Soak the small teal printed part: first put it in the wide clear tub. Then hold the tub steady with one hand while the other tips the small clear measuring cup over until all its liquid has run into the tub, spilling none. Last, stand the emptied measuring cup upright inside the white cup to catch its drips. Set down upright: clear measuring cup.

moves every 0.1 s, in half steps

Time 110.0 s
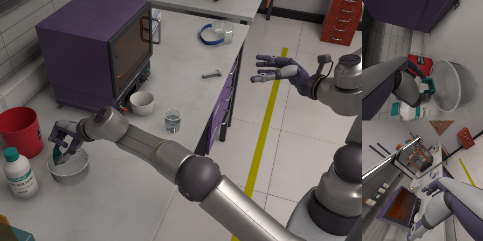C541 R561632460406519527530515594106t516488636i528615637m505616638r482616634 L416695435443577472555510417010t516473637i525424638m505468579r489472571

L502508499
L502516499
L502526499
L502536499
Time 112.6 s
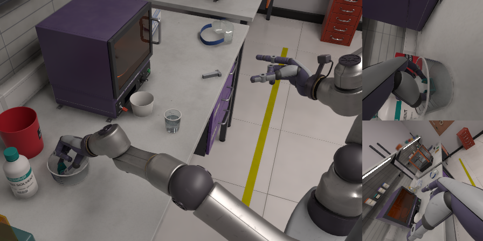C541 R561632460406519527530515594072t517488636i528615637m505537600r489532591 L417710435443577472555510417011t517473637i525424638m505468579r489472571

R486520520499496498500t500512501i499487501m500500499 L500500500500498500500t500501500i500499500
R481526526501494496500t500512500i499489500 Lt500502500i500498500
R478530529501492491500t500510500i499490500 L500494500i500498500
R476534534502488487500i500494500m500500499r500500498 L500480500500502500500t500503500i500497500
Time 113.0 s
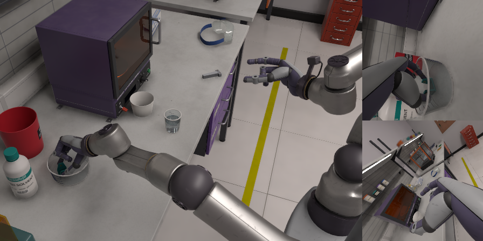C541 R556638465405522523526514595047t517504637i527598639m506536598r489531589 L417710435443577471555510417014t516476637i525422638m506468579r489472571

R473534537503484484500t500502500i500501500m500501500r500500499 L500460500t500508500i501492500m500499508r500500507
R473534537502482482500t500501500i500501500m500500501 L502442499500502500500t500513500i501487500m500498513r500499510
R475534536504482482500t500512500i499489500m500499498r500499498 L504438499497508503500t500517500i501484500m500498513r500499510
R475534536505482483500t500501500i500500499m500499500r500500501 L507450495491520505500m500497511r500498510
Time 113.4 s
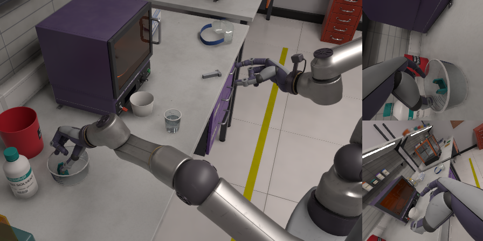C541 R551646473406533512515509598040t517509637i526595639m506536598r489531587 L417699435441576473552510415033t516488637i526409638m506466590r489471580

R472534535505480483500t500502500i500499500r500500501 L509466495489530506500m500498508r500498508
R474532535507480483500t500495500m500501501 L508476493489532506500m500498505
R474532535507480483500 L509482490490532508500
R474532535505478485500 L511482490490534508500m500499501
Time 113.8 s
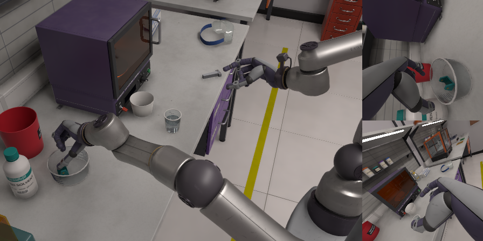C541 R545654480410544500501504600040t517509637i526594639m506536598r489530588 L419692434432571481531505405045t516495637i527403638m506464598r489469588

R474530535505478485500 L514482485495534504500
R476530534506478487500 L516482484506530498500
R475530532505478490500 L518484479515528495500
R476532534505478490500 L524488477520528491500
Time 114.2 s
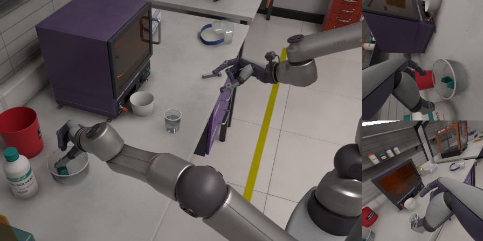C541 R540661486416552486485501599041t517508637i526594639m506537598r489530588 L422688431429570499508507401045t516495637i527403638m506464598r489469588

R476532534499478492500 L525492474518528492500
R476532534489482498500 L526498476512530498500
R476536534484484502500 L524502477504532505500
R476534534482484504500 L521506480499532509500
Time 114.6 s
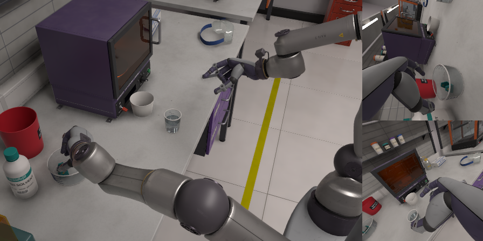C541 R535667492420554473472506596041t517508637i526594639m505537598r489530588 L427687428432571519489516402045t516495637i527403638m506464598r489469588

R476532534487482505500 L519510483498532511500
R475528532493480505500 L517512483496532514500
R476528529497478503500 L517512483497532516500
R478528527501476502500 L516512484499530515500
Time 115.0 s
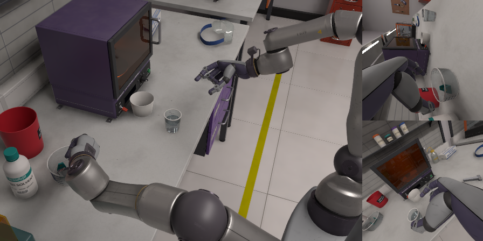C541 R530674498424549457458513590041t517508637i526594639m505537598r489530588 L431688424431564534465511407045t516495637i527403638m506464598r489469588

R476530528503476503500 L516514484500530517500
R471534527504478505500 L516516484502532516500
R467538522503480503500 L516516484502532516500
R464542519503482501500 L513518483502530516500
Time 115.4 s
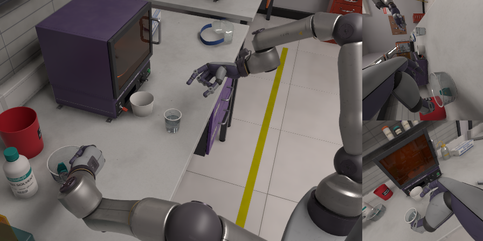C541 R524682504433549444441510580041t517508637i526594639m506537598r489530588 L435691421434554552441505419045t516495637i527403638m505464598r489469588

R462542513501486502500 L516520484503530516500
R463538504498492501500 L516520484504526511500
R471528495497496499500 L514518485503520508500
R478522491 L515518488501512502500
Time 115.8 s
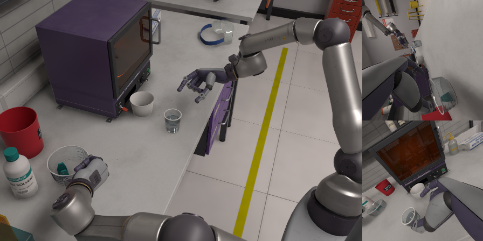C541 R517690505438549439434510575041t517508637i526594639m506537598r489530588 L439695418440547565427500432045t516495637i527403638m505464598r489469588

R485512493500498500500 L512514492500506500500
R494504496 L507506495
hold
L500500500
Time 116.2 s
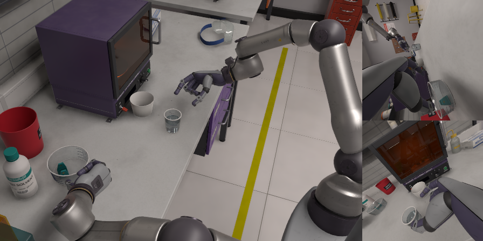C541 R515691504438549438434510574041t517508637i526594639m506537598r489530588 L440697417442547567425500434045t516495637i527403638m505464598r489469588

hold
Lt500501500i500497499m500499501
Lt500512500i502484496m500489513r500496508
Lt498527494i503471489m500455529r498477528
Lt499536486i504465484m500419525r495435539
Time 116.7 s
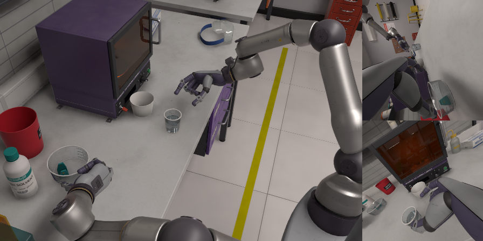C541 R515691504438549438434510574041t517508637i526594639m506537598r489530588 L440697417442547567425500434072t516508636i528388634m506450613r489464598

Lt503532481i503471483m500410506r491398518
Lt501520484i502483488m500437491r492410495
Lt501508491i501490491r495452486
Lt499503496m500487492r498485492
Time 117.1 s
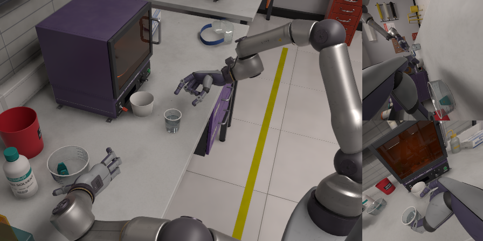C541 R515691504438549438434510574041t517508637i526594639m506537598r489530588 L440697417442547567425500434106t517540617i532357616m506360619r480360615

Lr499494496
R500502500 L499500503t500496503i500502503m500502503r500500501
R496506495 L494506508t500492508i499508509m500510510r501507507
R492512490 L488514515t500489509i499511511m500512511r501511510
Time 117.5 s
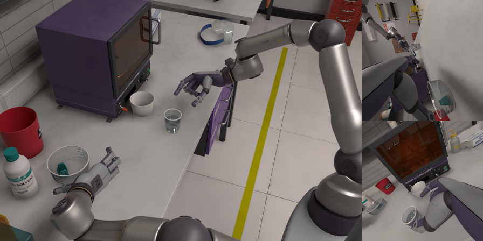C541 R514692503438549438434510574041t517508637i526594639m505537598r489530588 L440697418442547567425500434106t517537619i531359618m506360620r480360616

R485518482 L479524524t500496504i499506505m500505504r500504504
R481524475 L470532536t500497502i499506504m500503502r500504503
R472528469 L463538545t500499501m500502501
R470528468499500498500 L460536548i500500501m500500501
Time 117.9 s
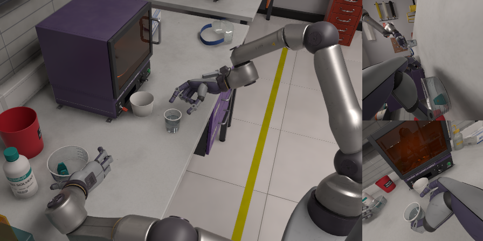C541 R509698498438549438434510574041t517508637i526594639m506537598r489530588 L433704426442547567425500434106t517530625i530368626m505367626r481367622

R473524471 L459534546t500499500i500501500m500501500r500501501
R479518478 L466526537t500501500i500501501m500500501
R483514483 L476520529i500501501m500501500
R487510488 L482514521t500497502i500502502m500501501
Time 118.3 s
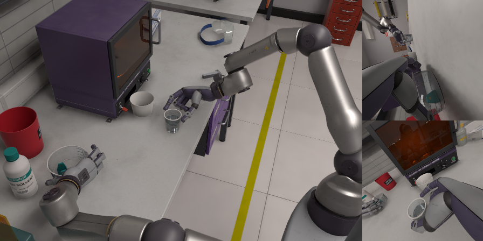C541 R505701493439549438434511574041t517508637i526594639m505537598r489530588 L426710434442547566425500434106t517531626i530368626m506367627r481368623

R491506493 L488510513t500500499i500500501
R494504494 L491506510t500499500i500501500
L496504506i500499499
hold
